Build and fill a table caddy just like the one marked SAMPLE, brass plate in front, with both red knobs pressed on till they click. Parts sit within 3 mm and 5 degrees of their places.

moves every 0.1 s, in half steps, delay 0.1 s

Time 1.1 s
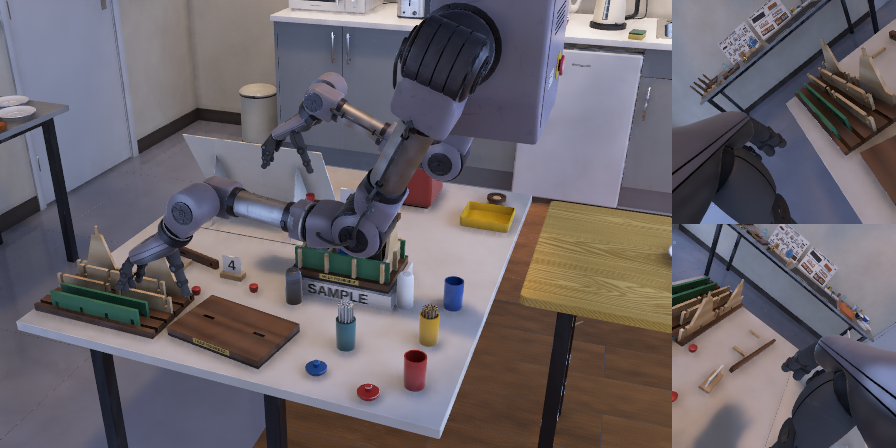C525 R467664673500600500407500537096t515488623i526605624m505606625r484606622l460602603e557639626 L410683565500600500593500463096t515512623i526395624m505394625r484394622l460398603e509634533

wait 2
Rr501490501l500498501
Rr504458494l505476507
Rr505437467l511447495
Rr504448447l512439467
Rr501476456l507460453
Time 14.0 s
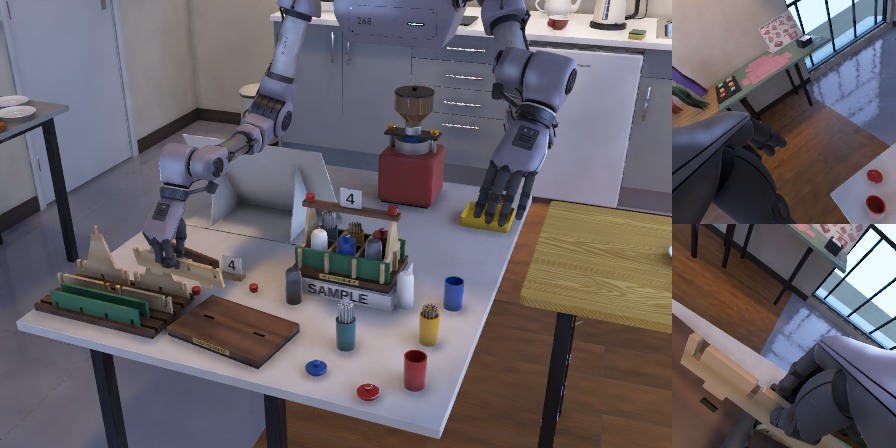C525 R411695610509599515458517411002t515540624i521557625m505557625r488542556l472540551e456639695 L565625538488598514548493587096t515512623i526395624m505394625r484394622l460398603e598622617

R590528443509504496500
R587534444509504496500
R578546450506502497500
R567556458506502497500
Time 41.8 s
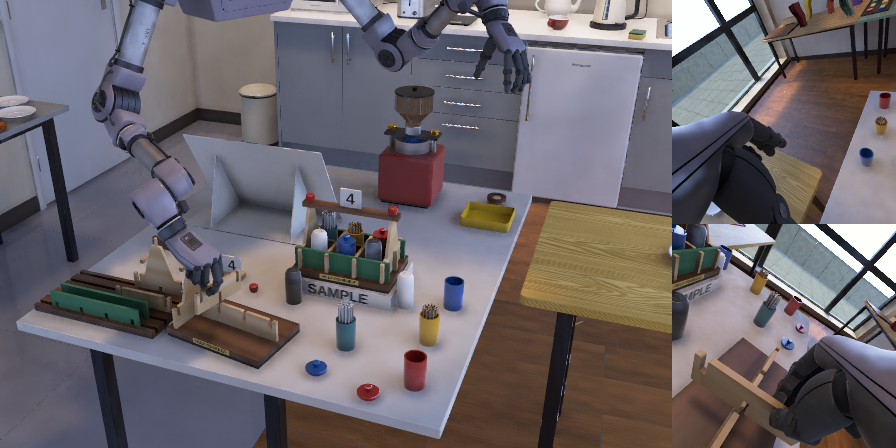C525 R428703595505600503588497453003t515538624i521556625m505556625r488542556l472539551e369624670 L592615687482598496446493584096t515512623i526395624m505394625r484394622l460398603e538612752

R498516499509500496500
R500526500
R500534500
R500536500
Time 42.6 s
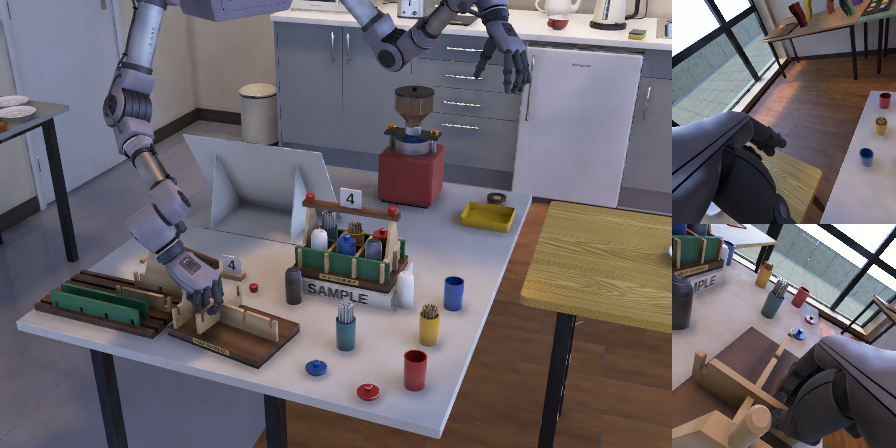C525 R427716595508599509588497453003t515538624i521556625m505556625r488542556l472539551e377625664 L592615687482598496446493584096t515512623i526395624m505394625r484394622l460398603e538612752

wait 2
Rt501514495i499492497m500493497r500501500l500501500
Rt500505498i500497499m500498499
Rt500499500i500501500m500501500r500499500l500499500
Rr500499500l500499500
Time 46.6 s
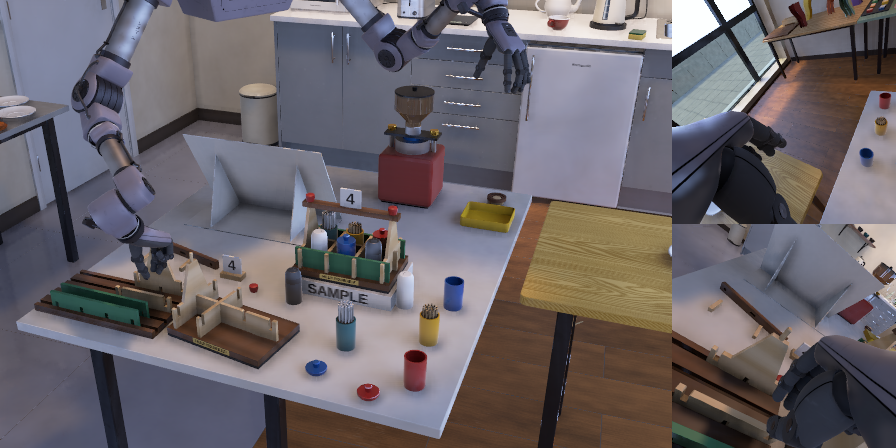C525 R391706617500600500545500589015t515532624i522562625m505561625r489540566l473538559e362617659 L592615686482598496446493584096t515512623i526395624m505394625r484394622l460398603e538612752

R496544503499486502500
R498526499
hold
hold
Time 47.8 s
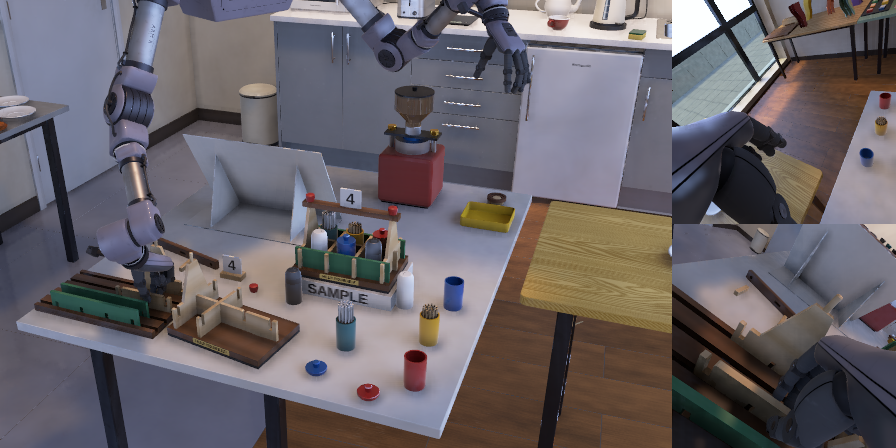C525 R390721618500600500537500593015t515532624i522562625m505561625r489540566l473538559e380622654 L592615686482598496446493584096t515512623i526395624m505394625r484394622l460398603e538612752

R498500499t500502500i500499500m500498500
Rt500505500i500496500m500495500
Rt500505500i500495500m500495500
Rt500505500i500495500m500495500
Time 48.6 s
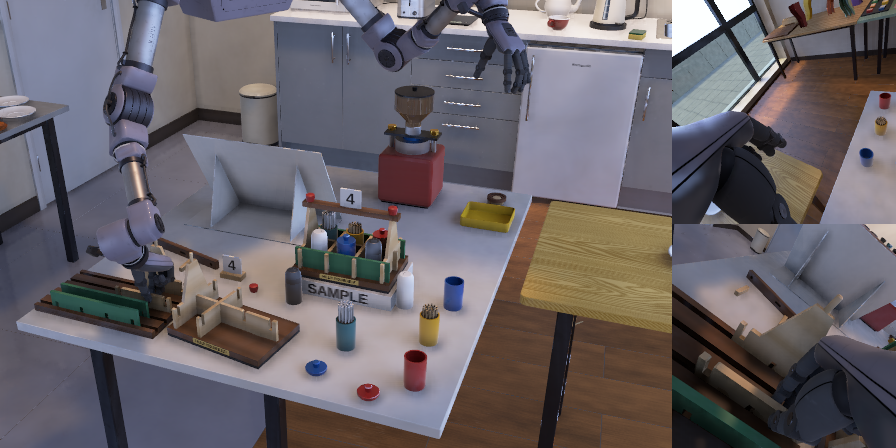C525 R390721618500600500537500593006t515535625i521556626m505556626r489540566l473538559e380622655 L592615686482598496446493584096t515512623i526395624m505394625r484394622l460398603e538612752

Rt503522492i499492496m500491496r500500497
Ri499491496m500491496l500500497
R500496500t502520492i499490496m500490495r500500497
R500478500r500500497l500500498
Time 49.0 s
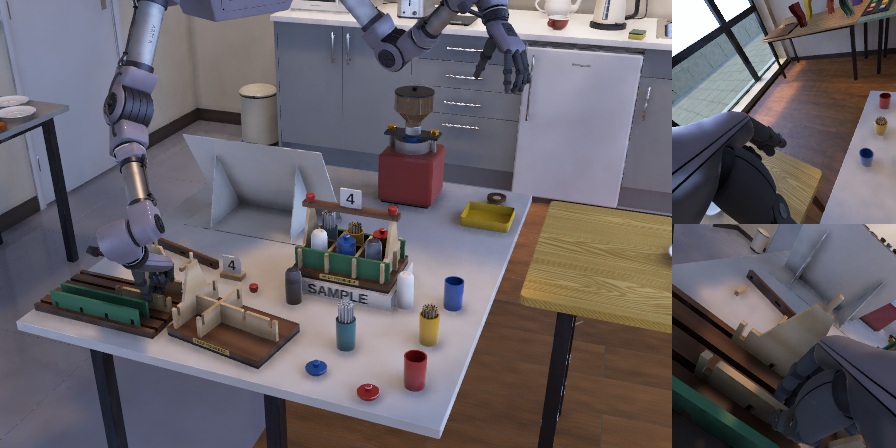C525 R390721618500600500537500593003t515538624i521556625m505556625r489540563l473538557e380622654 L592615687482598496446493584096t515512623i526395624m505394625r484394622l460398603e538612752

R498456499500502500500l500500498
R499434497500514500500r500500497l500500498
R505418496500528500500
R507412495501534498500r500501497l500501498
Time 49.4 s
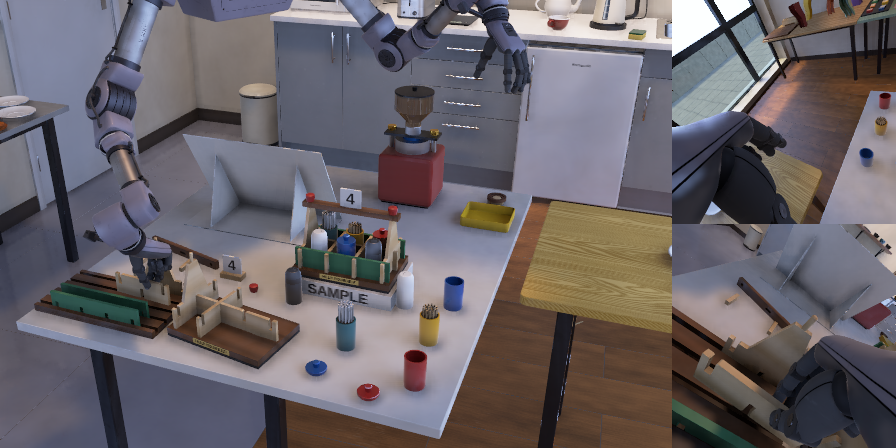C525 R390710617499600499543501590003t515538624i521556625m505556625r489540559l473538554e369620659 L592615687482598496446493584096t515512623i526395624m505394625r484394622l460398603e538612752

R513416493502536496500
R519420490502538496500
R524424488503538499500r500501499l500501498
R529430483503538499500
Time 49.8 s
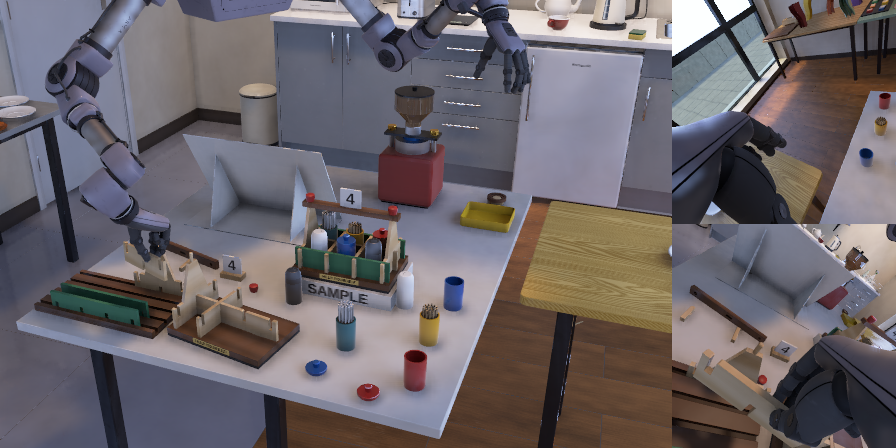C525 R393692616499600500566501575003t515538624i521556625m505556625r488541557l473539553e350608658 L592615686482598496446493584096t515512623i526395624m505394625r484394622l460398603e538612752

R535436480502538496500
R541442476502538496500
R548450473501538498500
R554460469501538498500
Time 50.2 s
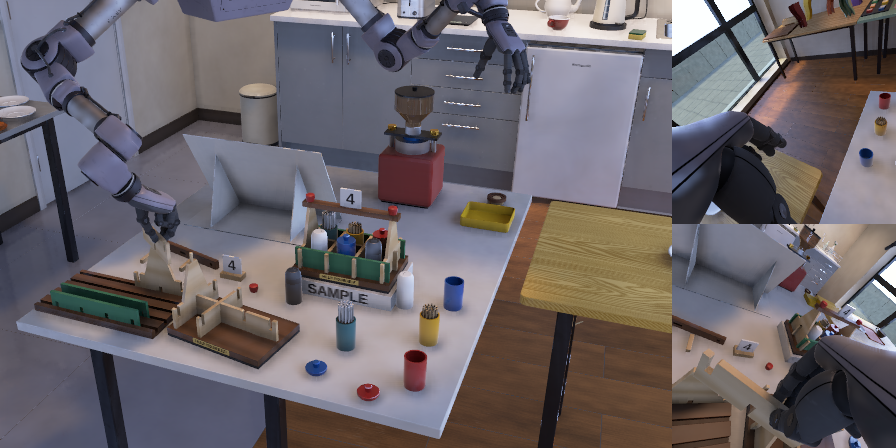C525 R401679611500600501584500555003t515538624i521556625m505556625r488542556l472540551e341595653 L592615686482598496446493584096t515512623i526395624m505394625r484394622l460398603e538612752

R557470469499538497500
R559482468499538497500
R562490467499536497500
R566500464501538498500
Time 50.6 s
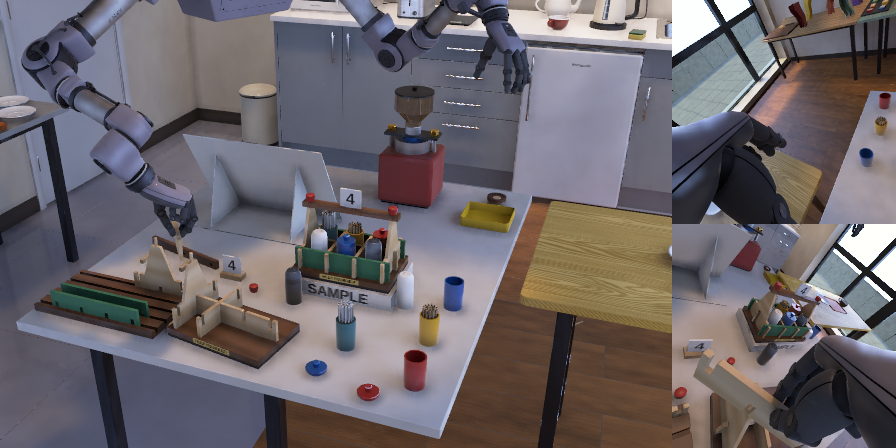C525 R413673605501600501596499529003t515538624i521556625m505556625r488542556l472540551e342595652 L592615686482598496446493584096t515512623i526395624m505394625r484394622l460398603e538612752

R564508463500538500500
R563518465498538499500
R560528466498536499500
R557536469498536499500
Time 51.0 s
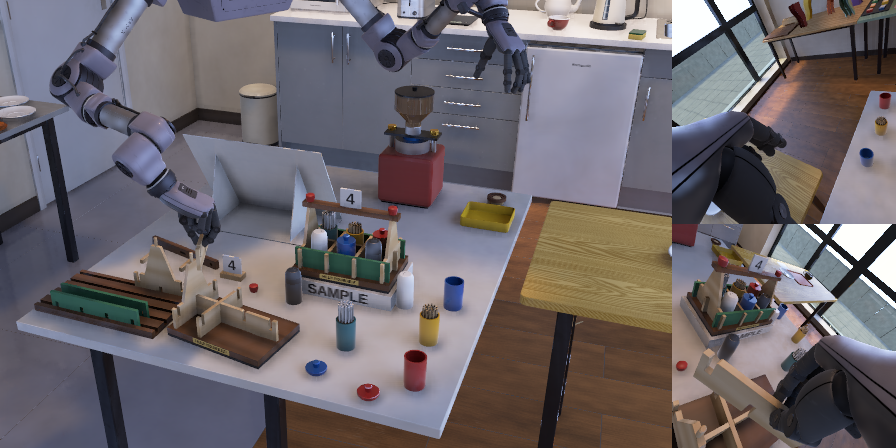C525 R427675597502600501600498501003t515538624i521556625m505556625r488542556l472540551e353609656 L592615686482598496446493584096t515512623i526395624m505394625r484394622l460398603e538612752

R554544469498536499500
R550554472498536499500
R547562475497536501500
R540574480497536501500
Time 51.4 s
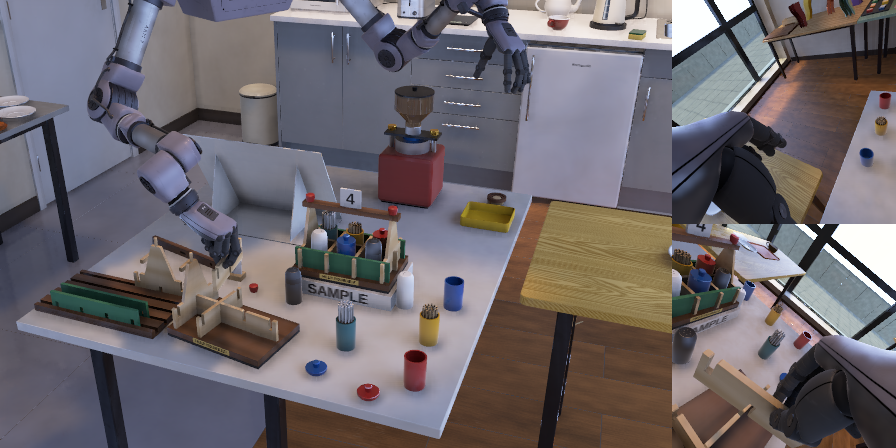C525 R439685590504600501597497475003t515538624i521556625m505556625r488542556l472540551e370621661 L592615686482598496446494584096t515512623i526395624m505394625r484394622l460398603e538612752

R527578487497534501500
R514566494497524501500t503518493i499489495r500501499l500501500
R505550498497514501500
R500528500
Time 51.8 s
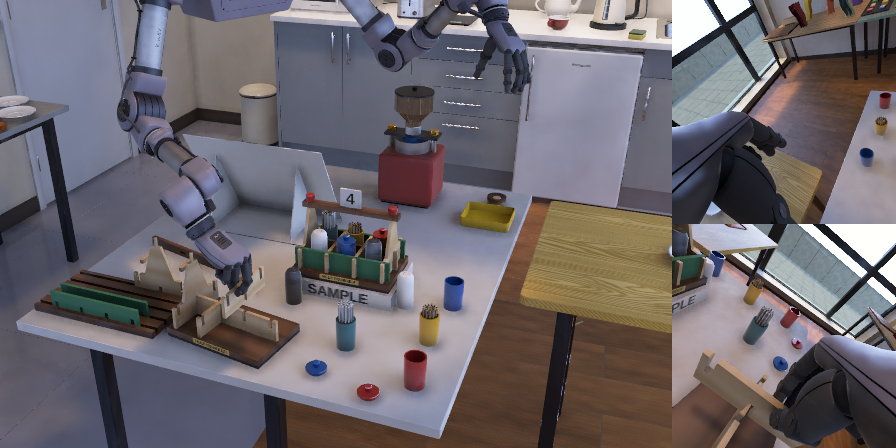C525 R444700588504600500589496455003t515538624i521556625m505556625r488543556l472540551e384627665 L592615687482598496446493584096t515512623i526395624m505394625r484394622l460398603e538612752

R497510501499502502500
hold
hold
R498510499503500499500
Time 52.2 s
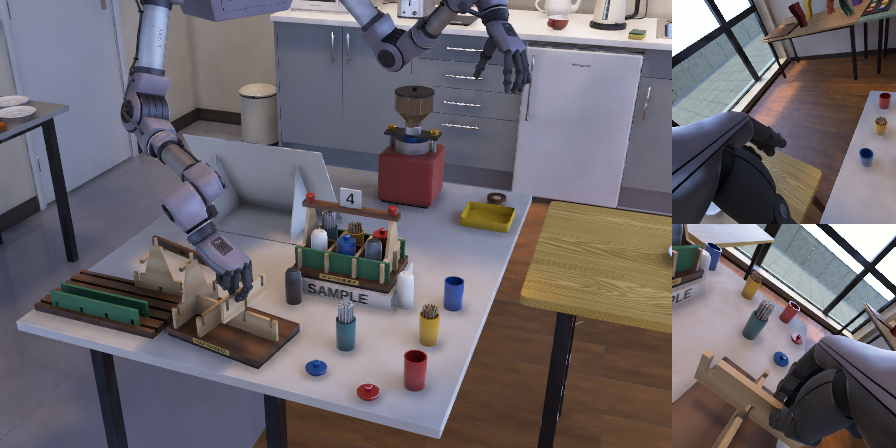C525 R444702588503600499588497453003t515538624i521556625m505555625r488543556l472541551e386628666 L592615686482598496446493584096t515512623i526395624m505394625r484394622l460398603e538612752

R496520498505500496500
R496528498504500497500
R498532499
R502538501
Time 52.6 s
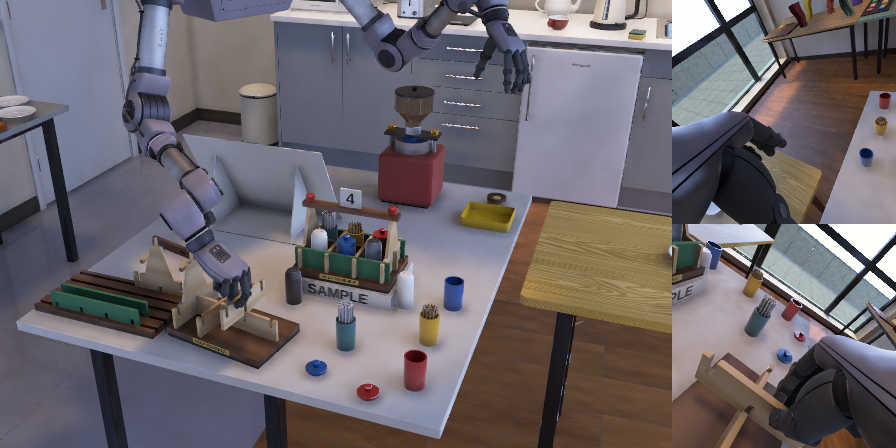C525 R443707588505600501588497453003t515538624i521556625m505555625r488543556l472541551e388628664 L592615686482598496446493584096t515512623i526395624m505394625r484394622l460398603e538612752

R500542500
R498540499
R500532500
R500518500
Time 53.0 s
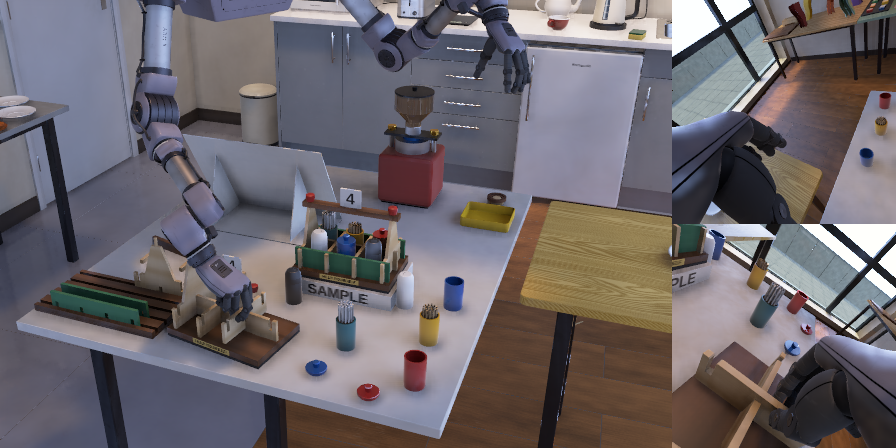C525 R443716588505600502588497453003t515538624i521556625m505555625r488543556l472541551e393627661 L592615686482598496446493584096t515512623i526395624m505394625r484394622l460398603e538612752

R500506500
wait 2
Rt501514495i499492497m500493497
Rt500505498i500497499m500498499
Rt500499500i500501500m500501500
hold
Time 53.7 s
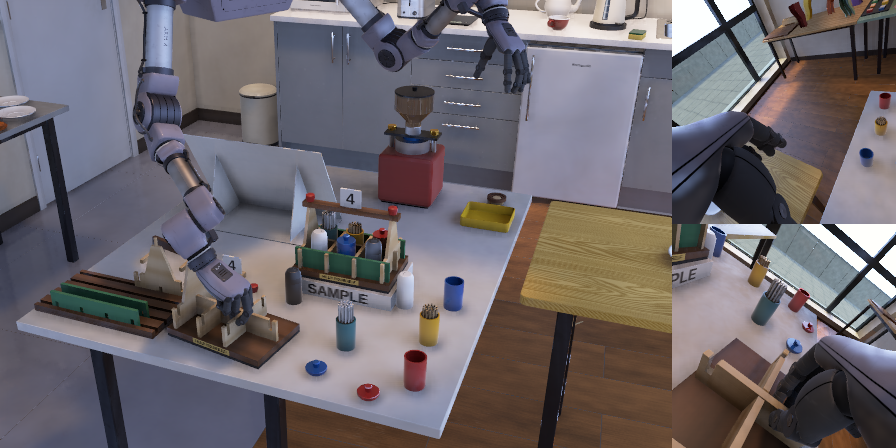C525 R444717588504600501588497453005t515537624i521557625m505556625r488543556l472541551e395627660 L592615686482598496446493584096t515512623i526395624m505394625r484394622l460398603e538612752

Ri500501500m500501500
Rt500499500i500501500m500501500
Rt500497500i500503500m500503500
Rt500495500i500505500m500506500r500499503l500499502
Rm500504500r500498506l501498505
Ri500502500r500498507l501497506
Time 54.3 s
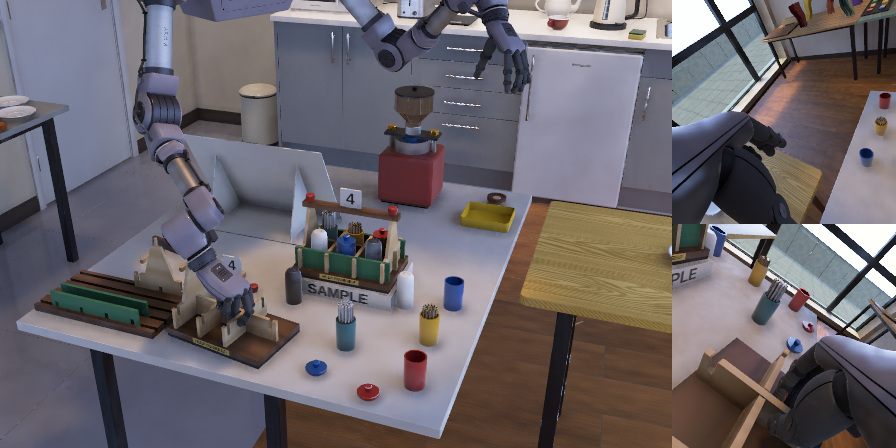C525 R443717588504600501588497453014t515533624i522561625m505561625r488542557l472540552e395627660 L592615686482598496446493584096t515512623i526395624m505394625r484394622l460398603e538612752

R500496500i500501500m500501500r500498506l500498506
R500476500500502500500t500498500i500501500m500502500r500499505
R497454501500508500500
R488432510500520500500l500500501
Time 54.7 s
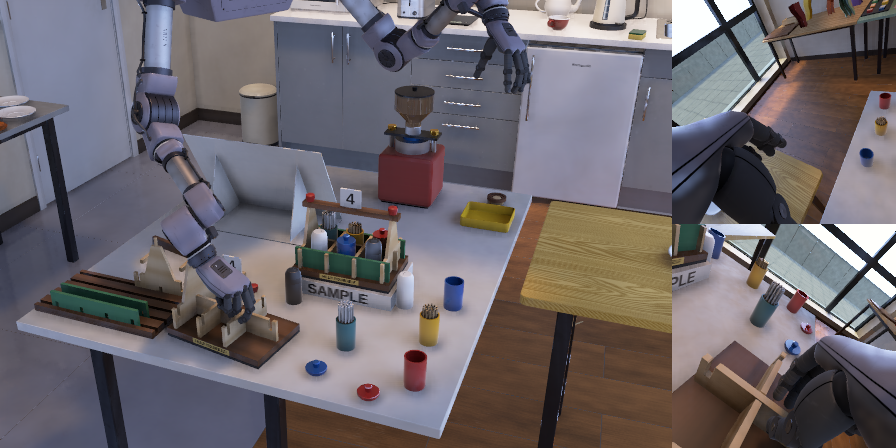C525 R444714588504600501588497452018t515531624i522563625m505563625r489540565l473537559e393627661 L592615686482598496446493584096t515512623i526395624m505394625r484394622l460398603e538612752

R478420520500530500500
R467420533500536500500
R460428538499538502500
R456440542501538503500
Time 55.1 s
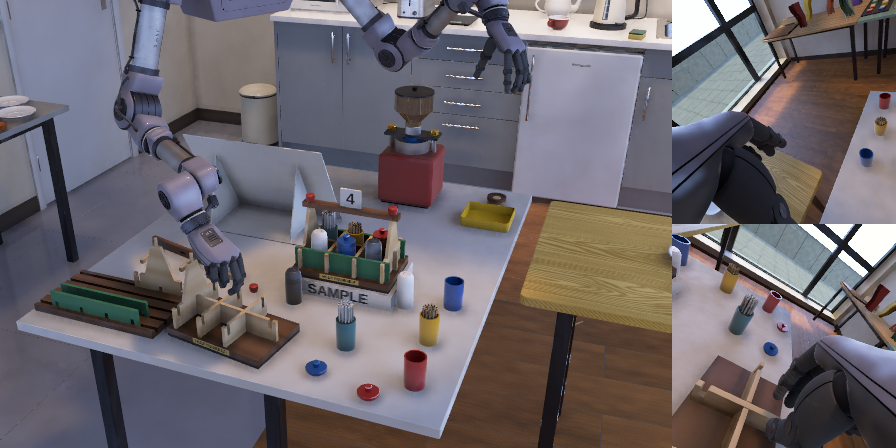C525 R438697593504600500575497434019t515530624i522564625m505564625r489540566l473537559e380629673 L592615686482598496446493584096t515512623i526395624m505394625r484394622l460398603e538612752

R455448544500538500500
R452454545500540500500
R450460549500540500500
R450466549501538503500
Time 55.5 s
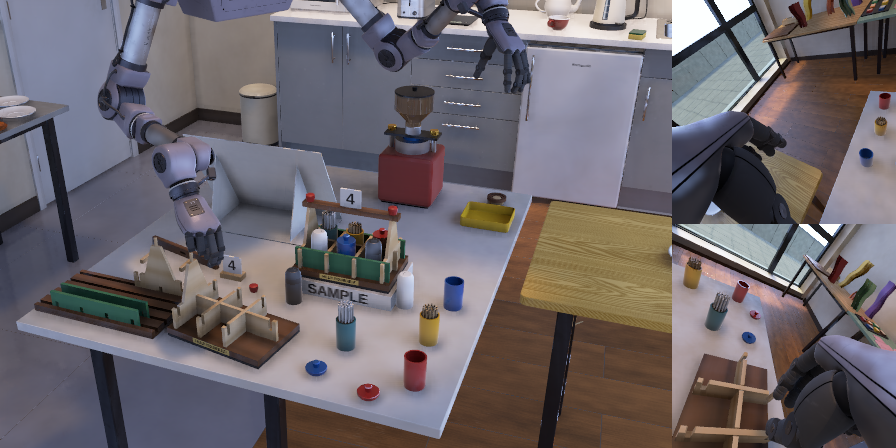C525 R428686602503600499553497415019t515530624i522564625m505564625r489540566l473537559e367627686 L592615686482598496446493584096t515512623i526395624m505394625r484394622l460398603e538612752

R448472548501538503500
R445476550502538501500
R444480552502538501500
R444484552501538503500
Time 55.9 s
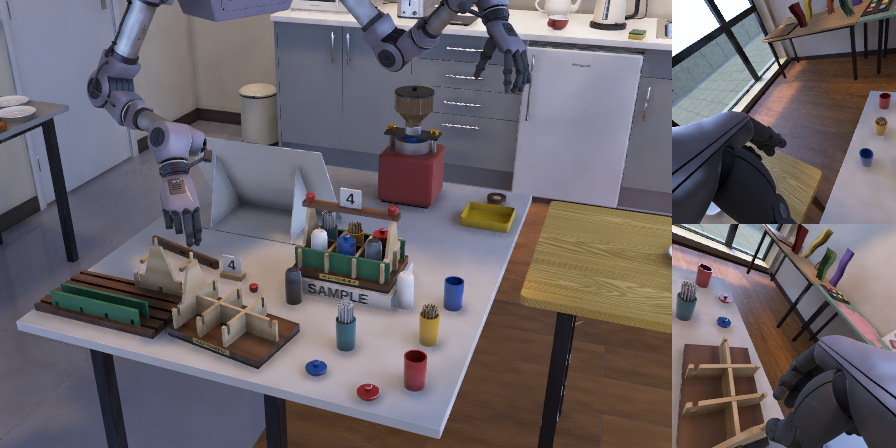C525 R417680613503600499528498404019t515530624i522564625m505564625r489540566l473537559e358622698 L592615687482598496446493584096t515512623i526395624m505394625r484394622l460398603e538612752

R445488555501538503500
R442494556502538501500
R440502555502538501500
R440516555501538503500
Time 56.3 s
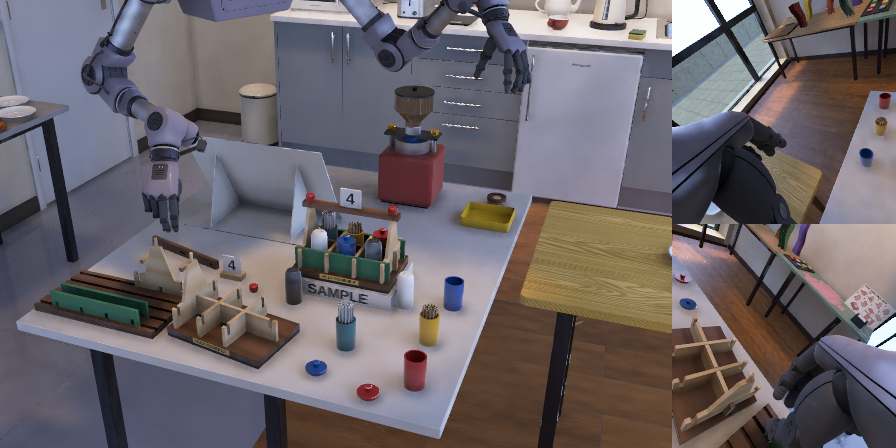C525 R405678624501600499499499400019t515530624i522564625m505564625r489540566l473537559e352617709 L592615687482598496446493584096t515512623i526395624m505394625r484394622l460398603e538612752

R442528556501538503500
R453550548502536501500
R462566534502534501500
R481562519502524501500
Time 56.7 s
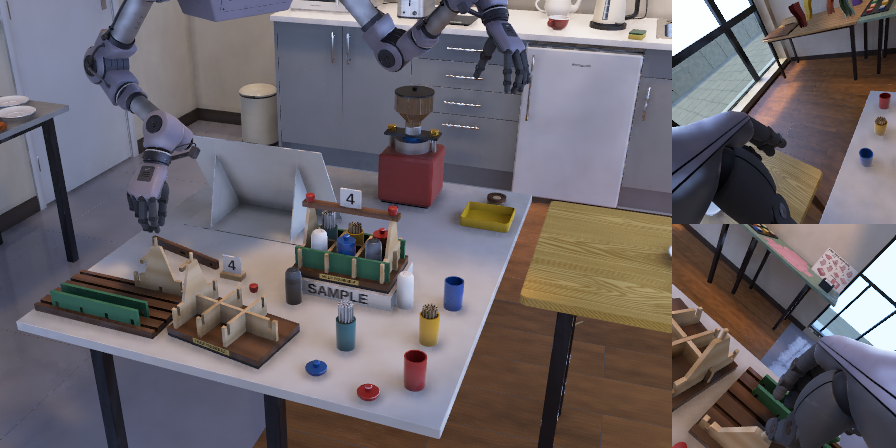C525 R393686635501600500472500404019t515530624i522564625m505564625r489540566l473537559e351613720 L592615687482598496446493584096t515512623i526395624m505394625r484394622l460398603e538612752

R494548508500512500500
R499526502500506500500
hold
hold
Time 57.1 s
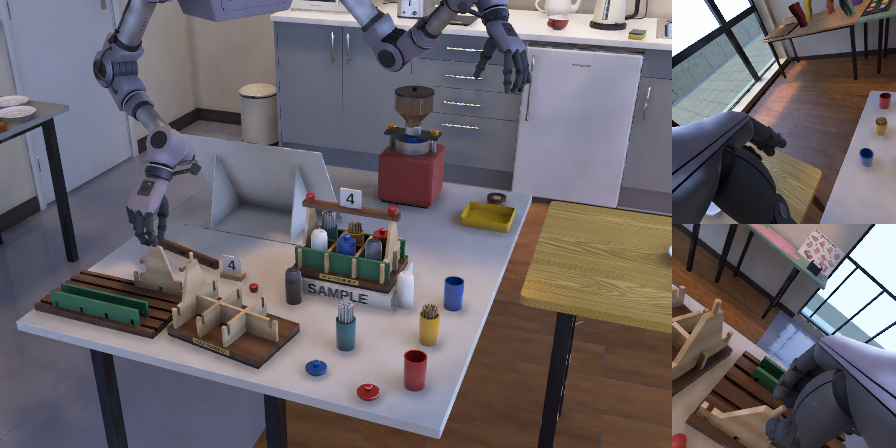C525 R391694637500600500463500407019t515530624i522564625m505564625r489540566l473537559e356615722 L592615687482598496446493584096t515512623i526395624m505394625r484394622l460398603e538612752

R501516498
R501534498
R500542500500498500500
R500542500
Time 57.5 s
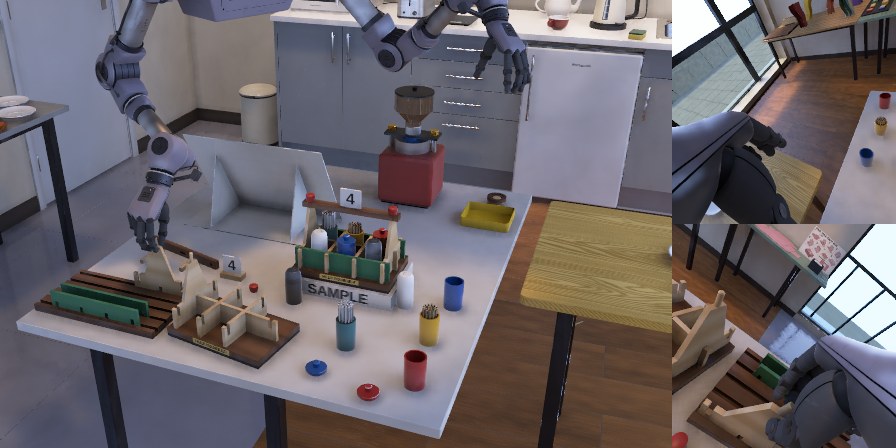C525 R392699636500600500463500407019t515530624i522564625m505564625r489540566l473537559e358617721 L592615686482598496446493584096t515512623i526395624m505394625r484394622l460398603e538612752

R500538500
R500530500
R500518500
hold
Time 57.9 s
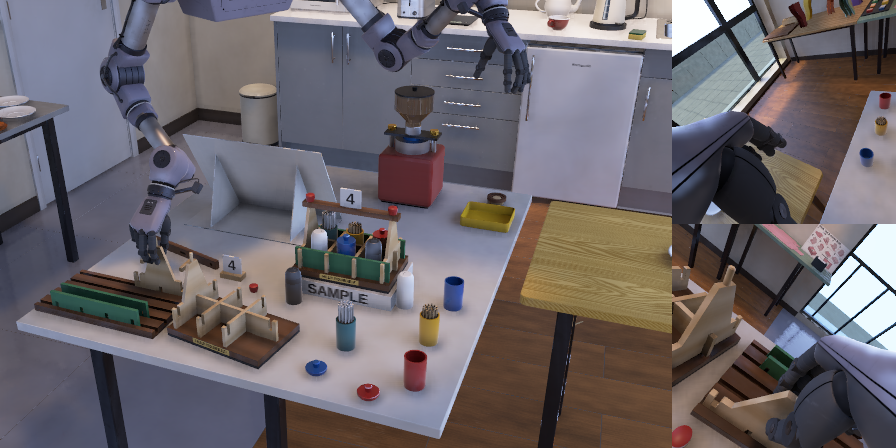C525 R392706636500600500464500407019t515530624i522564625m505564625r489540566l473537559e360619719 L592615686482598496446493584096t515512623i526395624m505394625r484394622l460398603e538612752

hold
Rt500502500i500499500m500498500
Rt500505500i500496500m500495500
Rm500495500
Rt500505500i500495500m500495500
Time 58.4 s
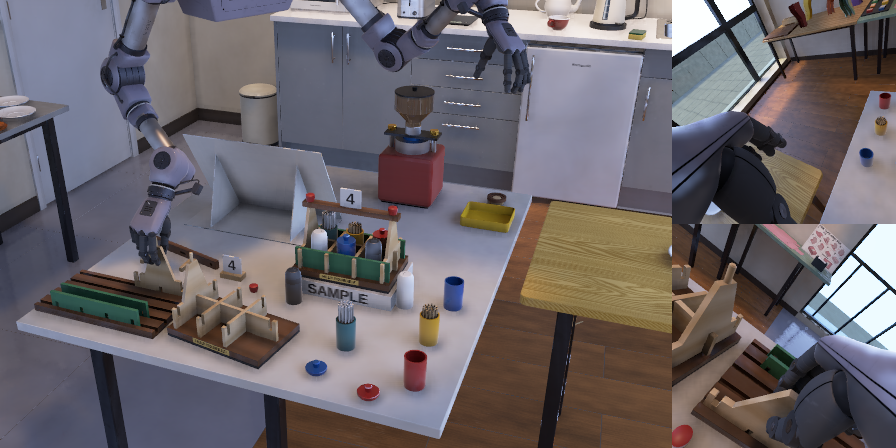C525 R392707636500600500464500407014t515532624i522562625m505561625r489540566l473537559e361619719 L592615686482598496446493584096t515512623i526395624m505394625r484394622l460398603e538612752

Rt500504500i500495500m500495500
Rt500504500i500495500m500495500
Rt500504500i500495500m500494500
Rt500501500i500498500m500499500
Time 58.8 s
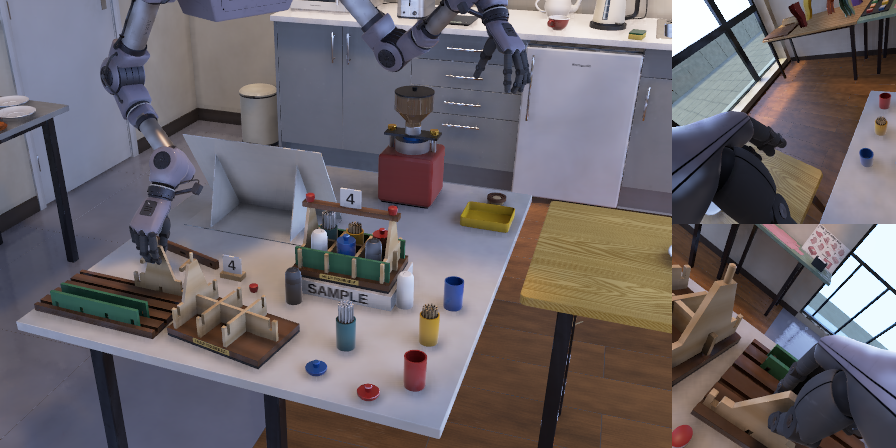C525 R392707636500600500464500407006t515536625i521556626m505556626r489540566l473537559e361619719 L592615686482598496446493584096t515512623i526395624m505394625r484394622l460398603e538612752

Rt501509497i500497499m500496498r500500499l500500499
Rt502517494i500494497m500493496r500500497l500500498
R500498500t502522491i499491496m500490494l500500497
R500478500t502520492r500500497
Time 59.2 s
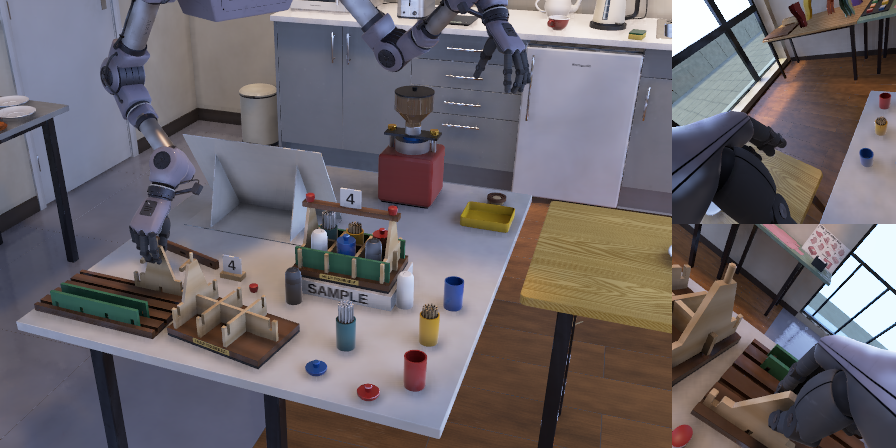C525 R392707636500600500464500407003t515537624i521556625m505555626r489540564l473537558e361619719 L592615686482598496446493584096t515512623i526395624m505394625r484394622l460398603e538612752

R500454500500498500500t502520492i499490496m500489494r500500497l500500498
R502428496499488502500m500489495l500500498
R505410494499478502500i499489496r500500497l500500498
R514402489500472500500
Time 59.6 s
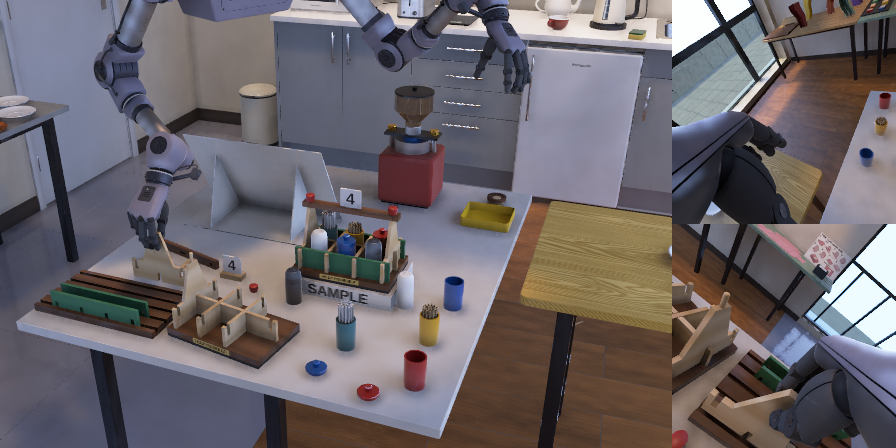C525 R392695636500600500469499405003t515538624i521556625m505555625r489540561l473537555e357616721 L592615687482598496446493584096t515512623i526395624m505394625r484394622l460398603e538612752

R525398482500468500500r500501497l500501498
R536404474500466500500
R547410466500464500500
R558422458499464502500r500501498l500501498
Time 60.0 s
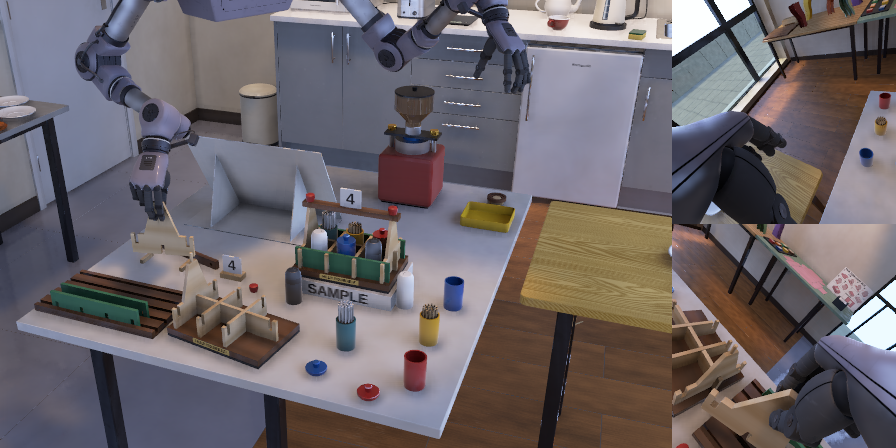C525 R398674632500600499493499400003t515538624i521555625m505555626r488541557l473538553e347610718 L592615687482598496446493584096t515512623i526395624m505394625r484394622l460398603e538612752

R566434451499464502500
R573448445500462500500
R577460443500462500500
R579476444500464500500r500501500l500501499
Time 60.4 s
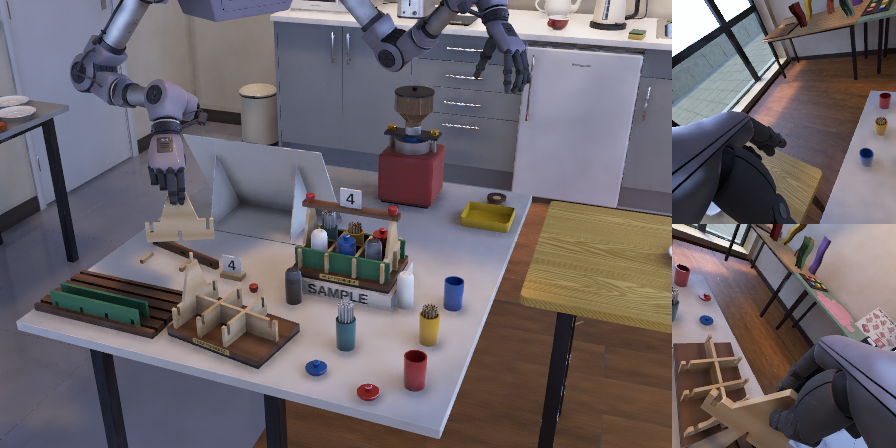C525 R412661621499600499520499402003t515538624i521556625m505555626r488542556l472539551e347614704 L592615686482598496446493584096t515512623i526395624m505394625r484394622l460398603e538612752

R582486441500462500500
R581496438500462500500
R581502438500462500500
R583514439498462499500
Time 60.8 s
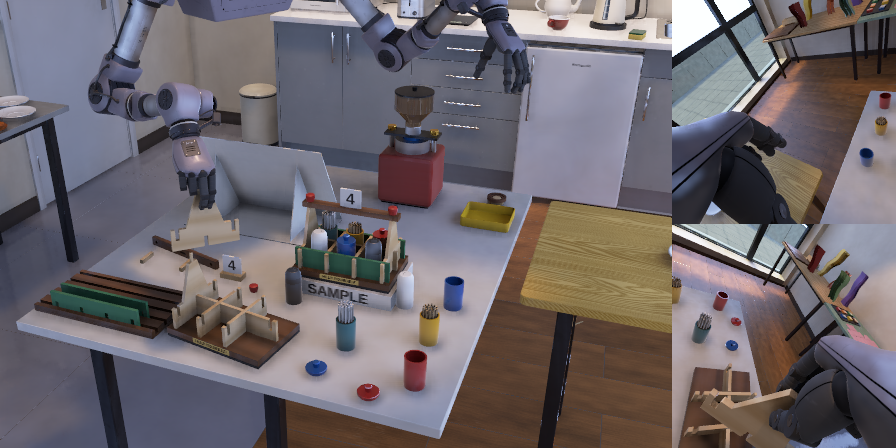C525 R430659608499600499546499411003t515538624i521556625m505555626r488543556l472540550e361624690 L592615686482598496446493584096t515512623i526395624m505394625r484394622l460398603e538612752

R583522439498462499500
R579532444498464499500
R579542442498464499500
R573554445498464499500
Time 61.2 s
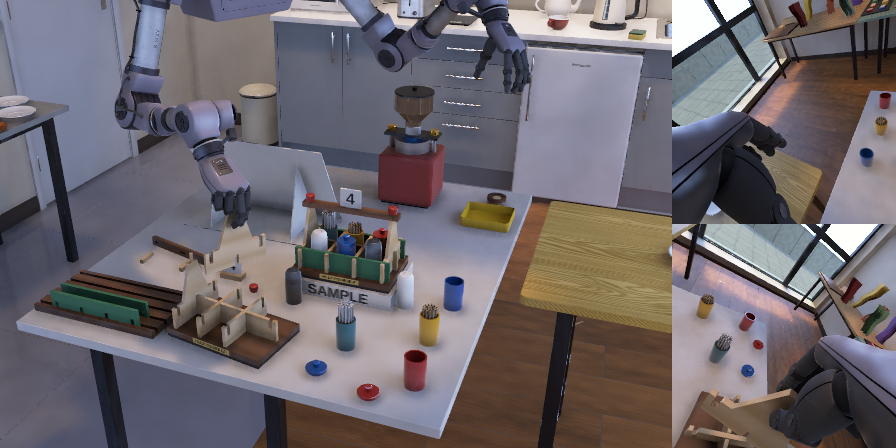C525 R447664596499600498569499428003t515538624i521556625m505555626r488543556l472540550e379630678 L592615686482598496446494584096t515512623i526395624m505394625r484394622l460398603e538612752

R568564452498466499500
R551574461497470501500
R537580472497474501500
R522570484498482499500
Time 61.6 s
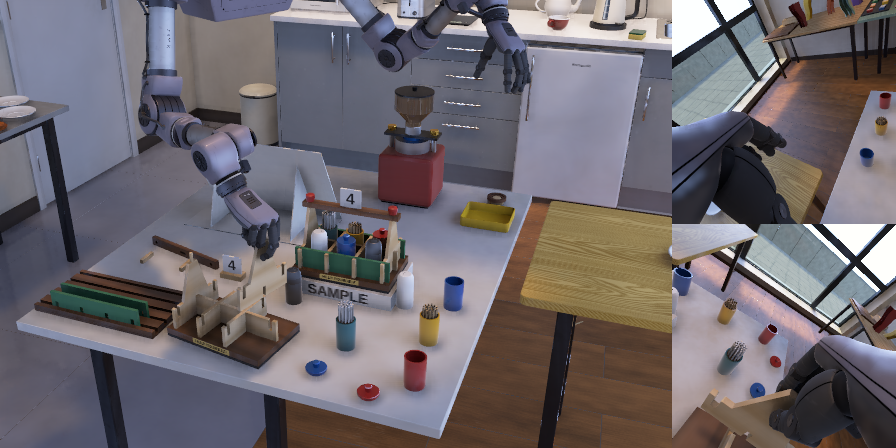C525 R461679586500600497585499447003t515538624i521556625m505555626r488543556l472540550e396630668 L592615686482598496446494584096t515512623i526395624m505394625r484394622l460398603e538612752

R507552495498490499500
R497528501500496500500
R497510501
hold
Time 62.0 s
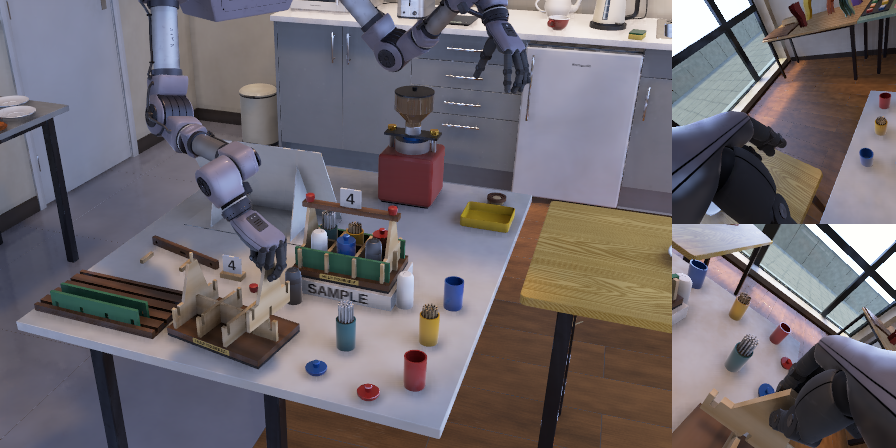C525 R462688584500600497588499453003t515538624i521556625m505555626r488543556l472540550e401629665 L592615687482598496446493584096t515512623i526395624m505394625r484394622l460398603e538612752

hold
R499510502500500496500
R498520504501500494500
R496530503
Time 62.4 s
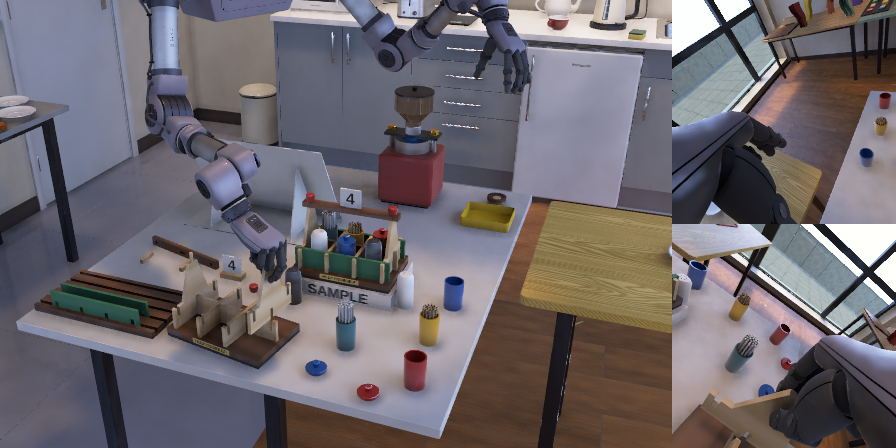C525 R463689584502600497588497453003t515538624i521556625m505555626r488543556l472540550e400629665 L592615686482598496446493584096t515512623i526395624m505394625r484394622l460398603e538612752

R500532500501500498500
R501538498
R500542500
R500540500t503519493
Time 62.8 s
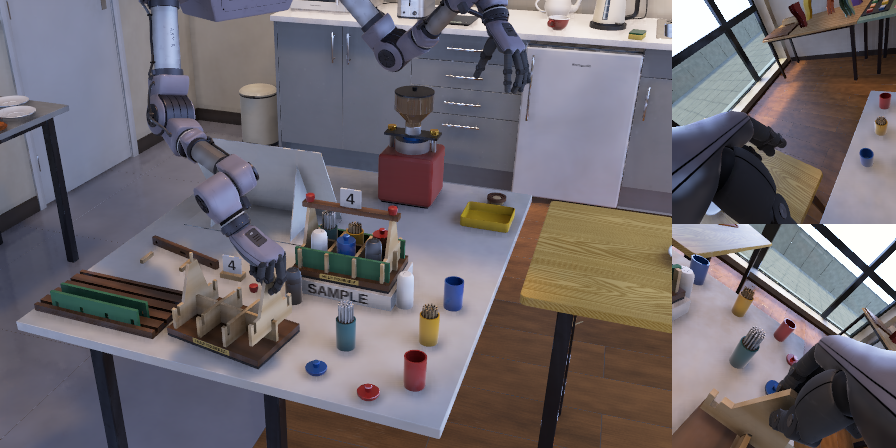C525 R462697585503600498588496453003t515538624i521556625m505555626r488543556l472540550e401628664 L592615686482598496446493584096t515512623i526395624m505394625r484394622l460398603e538612752

R500534500
R500520500
hold
hold
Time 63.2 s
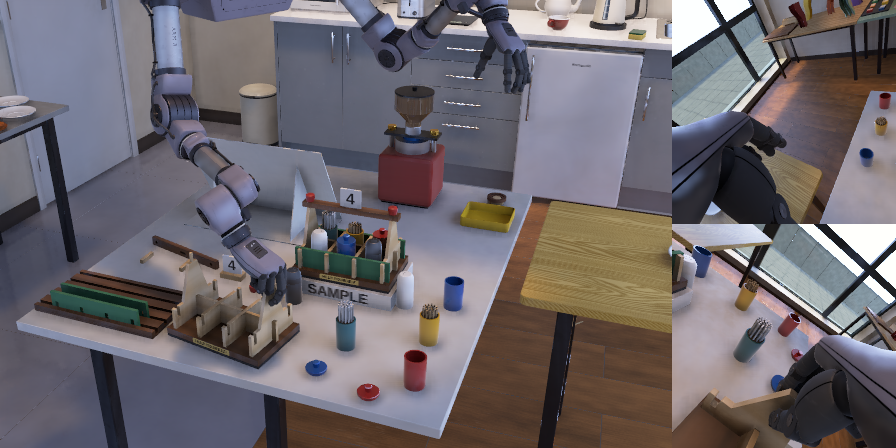C525 R462703585503600498588496453003t515538624i521555625m505555626r488543556l472540550e404628663 L592615686482598496446493584096t515512623i526395624m505394625r484394622l460398603e538612752

Rt502515495i499492497m500492496
Rt501505499i500497499m500497499
Rt500499500i500501500m500501500
hold
Ri500501500m500501500
R500502500t500500499i500501500m500501500
Rt500497500i500503500m500503500
Rt500494499i501507499m500508499r500499503l500499503
